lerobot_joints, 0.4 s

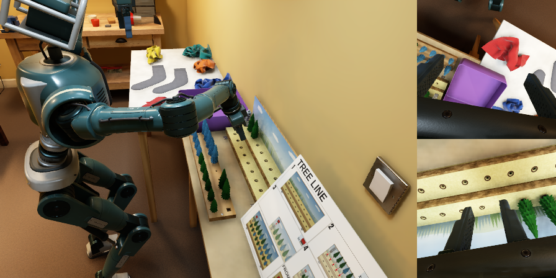R joints 110 43 -117 91 -94 65 -120, 581 -252 130, 36 -6 -93, 18 98 1, 35. L joints 154 31 -99 99 149 -106 72, 269 103 446, 0 0 -100, 0 100 0, 110. Torso joints 331. Base. Camera 86 -974 758, 35 71 -61, 90 -42 3
{"right_j1.pos": 110.4, "right_j2.pos": 42.9, "right_j3.pos": -116.8, "right_j4.pos": 91.2, "right_j5.pos": -93.9, "right_j6.pos": 65.1, "right_j7.pos": -120.1, "right_grip.pos": 32, "left_j1.pos": 154.5, "left_j2.pos": 30.9, "left_j3.pos": -98.8, "left_j4.pos": 98.6, "left_j5.pos": 149.0, "left_j6.pos": -105.6, "left_j7.pos": 72.1, "left_grip.pos": 100, "t1.pos": 330.7, "forward.pos": 0.0, "left.pos": 0.0, "turn_left.pos": 0.0}

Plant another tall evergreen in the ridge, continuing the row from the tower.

{"right_j1.pos": 115.0, "right_j2.pos": 60.7, "right_j3.pos": -119.3, "right_j4.pos": 104.2, "right_j5.pos": -97.1, "right_j6.pos": 68.1, "right_j7.pos": -123.3, "right_grip.pos": 32, "left_j1.pos": 154.5, "left_j2.pos": 30.9, "left_j3.pos": -98.8, "left_j4.pos": 98.6, "left_j5.pos": 149.0, "left_j6.pos": -105.6, "left_j7.pos": 72.1, "left_grip.pos": 100, "t1.pos": 330.9, "forward.pos": -0.1, "left.pos": -0.1, "turn_left.pos": 0.0}
